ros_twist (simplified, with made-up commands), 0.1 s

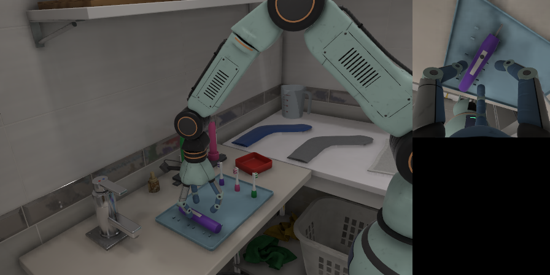R 446 159 48, 0 0 -100, -7 -100 0, 58, tips 0 -37 147, 32 18 146, -32 18 147. Base. Camera -75 696 573, 61 -69 -39, -76 -65 -6

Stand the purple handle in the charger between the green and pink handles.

twist: {linear: {x: -0.008, y: -0.004, z: -0.064}, angular: {x: 0.00, y: 0.02, z: -0.03}}
gripper: {position: 0.058}
thumb: {thumb_x: 0.000, thumb_y: 0.000, thumb_z: 0.000}
index: {index_x: 0.000, index_y: 0.000, index_z: 0.000}
middle: {middle_x: 0.000, middle_y: 0.000, middle_z: 0.000}
cmd_vel: {linear: {x: 0.000, y: 0.000}, angular: {z: 0.00}}
